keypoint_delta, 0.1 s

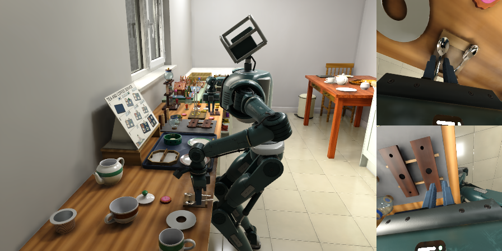R 152 540 1884, 0 100 0, 99 0 -14, 15. L 29 646 959, 0 100 0, -11 0 99, 18. Base. Camera 1411, -1 33 95, 100 2 0

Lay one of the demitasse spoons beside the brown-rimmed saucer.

R500500500 L500499500502500482498500518
